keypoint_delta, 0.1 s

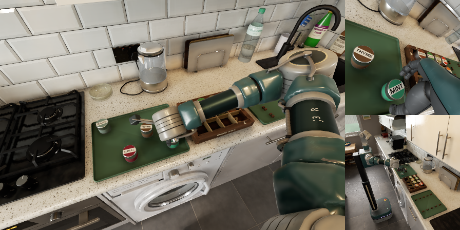R -6 510 348, 0 100 -2, 17 2 99, 66, tips 15 6 125, 24 87 125, 7 88 125, -10 40 66, -21 39 60. Base. Head -20 49. Camera 1507, 0 75 66, 100 0 0

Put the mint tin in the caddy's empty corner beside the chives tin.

R503508503499501496500501505t500500500i500500500m500500500r500500500l500501499
